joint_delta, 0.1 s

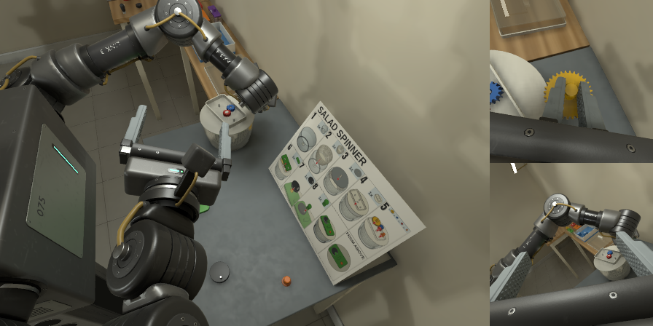R joints 89 48 -42 142 -42 -5 -36, 387 -54 519, 27 96 -7, 91 -28 -31, 110. L joints 108 8 -137 81 -82 -10 43, 652 338 170, 32 66 -68, 90 -44 0, 17. Torso joints 775. Camera 395 -358 818, 16 56 -81, 96 -29 -2

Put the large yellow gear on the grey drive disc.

R499501500500500501500500 L546570504667525419503484
